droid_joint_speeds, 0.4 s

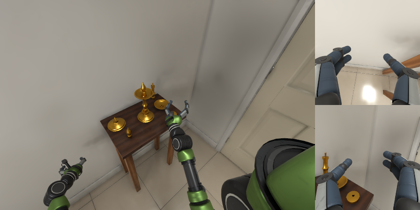R joints 8 -9 121 23 -19 47, 604 -346 973, 74 -60 29, -67 -71 22, 73, tips 0 -46 146, 12 44 147, -12 44 147. L joints 17 -3 96 52 -50 53, 621 320 680, 77 28 -58, 34 -94 0, 76, tips 0 47 146, 12 -46 147, -12 -46 147. Torso joints 466. Base. Camera 110 -29 1479, 69 -26 -67, -36 -93 0

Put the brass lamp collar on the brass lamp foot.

[0.39, 0.58, -0.31, 0.60, -1.62, 0.32, 0.41, 0.000, 0.000, 0.000, 0.000, 0.000, 0.000, 0.000, 0.000, 0.000, 0.00, 0.00, 0.00, 0.00, 0.00, 0.00, 0.39, 0.000, 0.000, 0.000, 0.000, 0.000, 0.000, 0.000, 0.000, 0.000, 0.000, 0.000, 0.000, 0.000]
